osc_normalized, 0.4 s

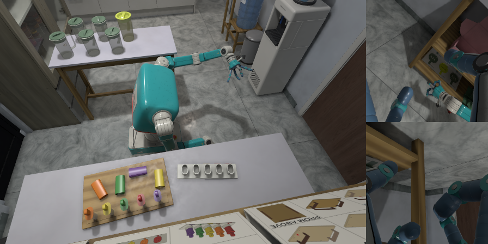R 556 -285 252, 63 -36 -69, 78 33 53, 56, tips 0 -49 124, 19 0 91, 0 20 124, -19 0 91. L 677 65 782, 34 -83 -44, -5 -48 88, 54, tips 0 34 123, 95 0 110, 0 -33 123, -95 0 110. Base. Camera 142 -932 1732, 7 57 -82, 99 -12 0

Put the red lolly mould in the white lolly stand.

[-0.487, -0.201, -0.248, 0.121, 0.257, -0.303, 0.11, 0.000, 0.000, 0.000, 0.000, 0.000, 0.000, 0.000, 0.000, 0.000, 0.000, 0.000, 0.000, 0.000, 0.000, 0.000, 0.000, 0.000, 0.000, 0.14, 0.000, 0.000, 0.000, 0.000, 0.000, 0.000, 0.000, 0.000, 0.000, 0.000, 0.000, 0.000, 0.000, 0.000, 0.000]
